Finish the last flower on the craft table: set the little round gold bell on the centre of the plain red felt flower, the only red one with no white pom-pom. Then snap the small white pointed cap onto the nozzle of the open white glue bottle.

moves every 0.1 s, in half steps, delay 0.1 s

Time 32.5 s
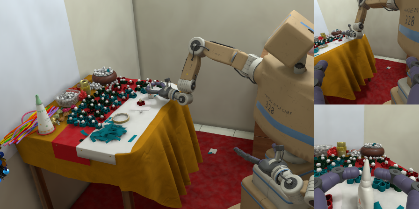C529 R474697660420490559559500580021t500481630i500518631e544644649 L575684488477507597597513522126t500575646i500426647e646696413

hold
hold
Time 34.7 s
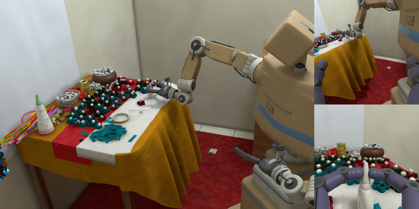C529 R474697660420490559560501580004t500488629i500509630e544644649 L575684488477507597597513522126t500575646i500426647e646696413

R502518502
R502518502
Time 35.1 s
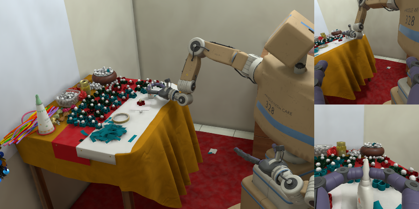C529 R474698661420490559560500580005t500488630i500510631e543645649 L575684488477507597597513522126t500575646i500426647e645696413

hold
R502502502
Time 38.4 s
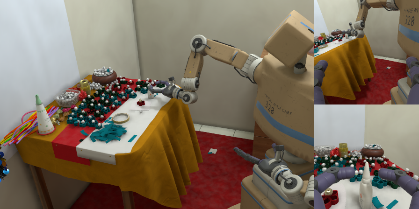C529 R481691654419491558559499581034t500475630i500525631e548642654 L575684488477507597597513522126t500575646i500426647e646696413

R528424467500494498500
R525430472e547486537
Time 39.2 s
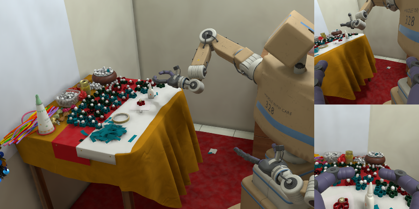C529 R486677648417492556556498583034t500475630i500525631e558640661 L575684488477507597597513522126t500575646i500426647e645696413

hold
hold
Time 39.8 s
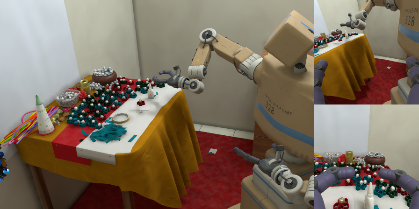C529 R486677648417492556556498583034t500475630i500525631e558640661 L575684488477507597597513522126t500575646i500426647e645696413

hold
hold
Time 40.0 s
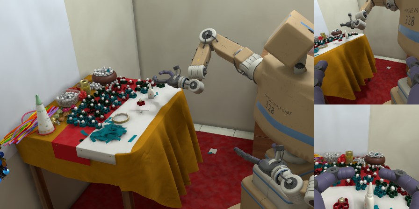C529 R486677648417492556556498583034t500475630i500525631e558640661 L575684488477507597597513522126t500575646i500426647e645696413

done
